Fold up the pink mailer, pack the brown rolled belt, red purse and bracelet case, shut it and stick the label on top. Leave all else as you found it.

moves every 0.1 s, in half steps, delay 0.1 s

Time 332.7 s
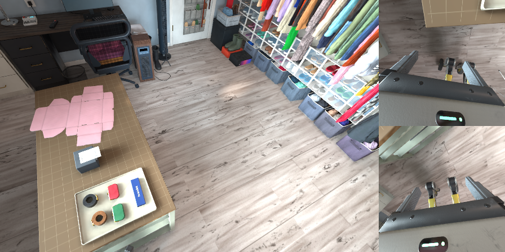C552 R457742243500600500599500517110e528698234 L371743236500600500599500517110e335698174

hold
B501500498
B504500492
B507500484
B511500477
B514500469
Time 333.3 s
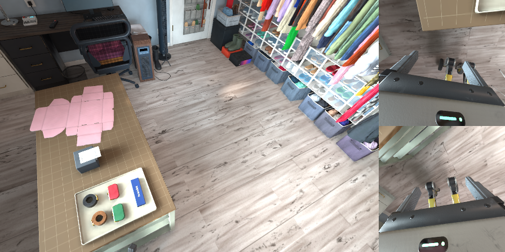C552 R461742245500600500599500512110e532698234 L375743242500600500599500513110e336698182

L502500502 B518499462
R502500500 B521499455
B524499449
B526499443
B529498437
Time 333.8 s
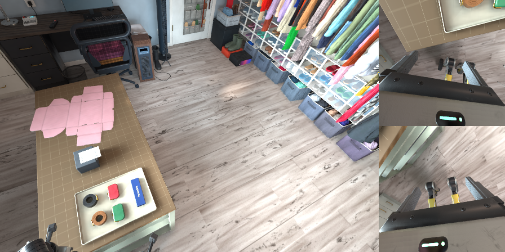C552 R479742255500600500600500494110e546698231 L393743268500600500600500495110e344698216

B531498432
L502500502 B533498429
R502500500 B535498425
B537497422
B537497420
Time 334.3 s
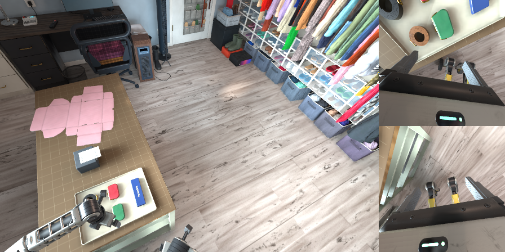C552 R509742264500600500594500467110e567698222 L430743300500600500594500467110e369698263

B537497419
B538497418
B538497418
B538497418
L500500498 B537497420
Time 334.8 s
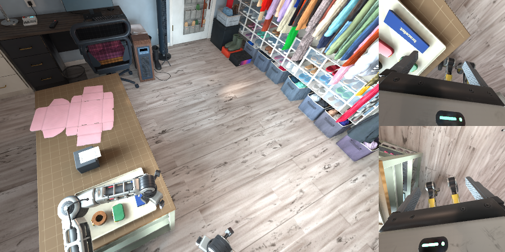C552 R544742263500600500580500439110e586698205 L480743321500600500580500440110e411698306

B536498423
B534498426
B532498429
B530498433
B529498439
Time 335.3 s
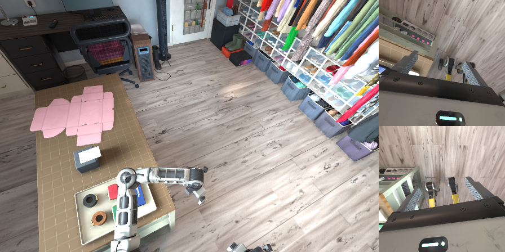C552 R574742253500600500560500420110e598698186 L529743327500600500560500420110e457698331

B526499445
B523499450
R498500500 B520499456
L498500500 B517499464
R498500502 L498500502 B513500471
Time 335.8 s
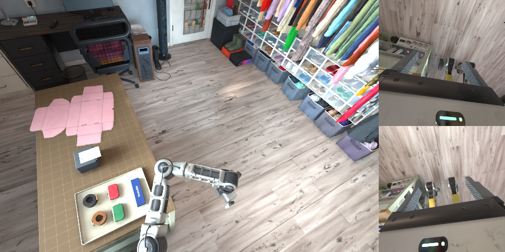C552 R592742241500600500543500410110e603698172 L562743323500600500543500410110e491698340

B510500478
B507500486
L498500500 B503500494
R500500502 B502500500
B504500503
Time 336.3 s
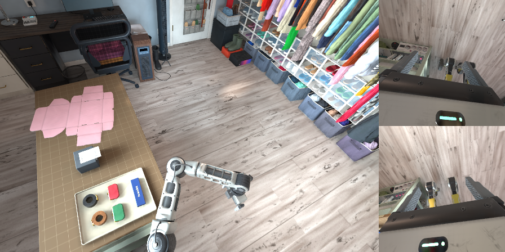C552 R595742239500600500540500408110e604698169 L567743321500600500540500408110e499698342

B507500505
B511500507
B515500509
B518500511
B521500514
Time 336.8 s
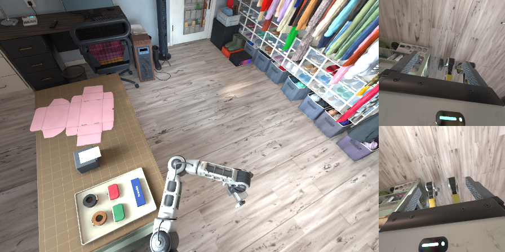C552 R600742245500600500543500410110e611698175 L570743326500600500543500410110e501698344

B525501516
B528501518
B531501520
B534500522
L500500502 B537500524
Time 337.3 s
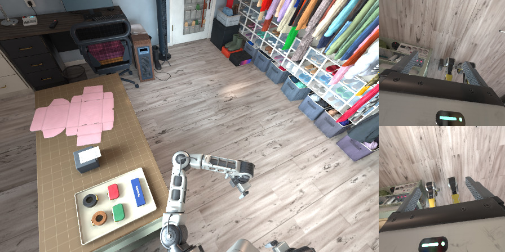C552 R612742259500600500549500413110e628698190 L576743338500600500549500413110e506698351

B540501526
B543502528
B546502530
L500500500 B548501532
B551501533
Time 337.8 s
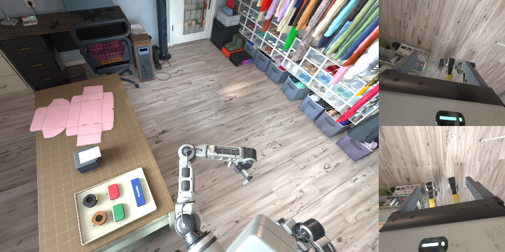C552 R628742283500600500558500419110e651698215 L584743357500600500559500419110e513698362

B553502535
B556502536
B558502538
B560502539
B562502541
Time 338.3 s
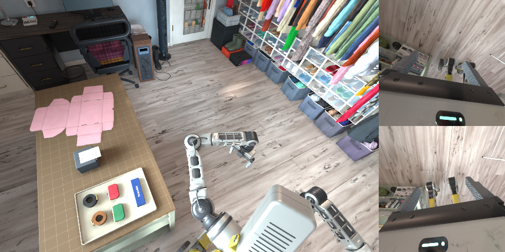C552 R645742315500600500569500428110e677698251 L590743382500600500569500428110e519698377

B564502542
B566503543
B568503544
B569503545
B570503546
